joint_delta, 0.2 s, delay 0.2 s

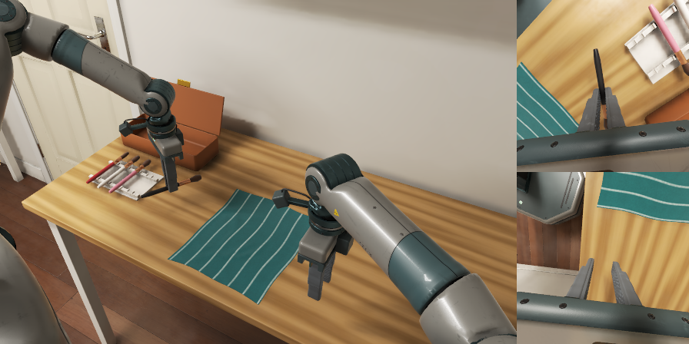R joints 99 41 -88 115 -80 94 -31, 535 -180 113, 0 0 -100, 96 26 0, 36. L joints -44 137 31 115 113 -58 34, 534 320 67, -1 1 -100, 25 97 0, 11. Torso joints 549. Base. Camera 105 -460 778, 55 57 -61, 72 -70 -1

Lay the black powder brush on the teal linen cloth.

R500501500500500499500500 L426557606493485486411489 B500500500
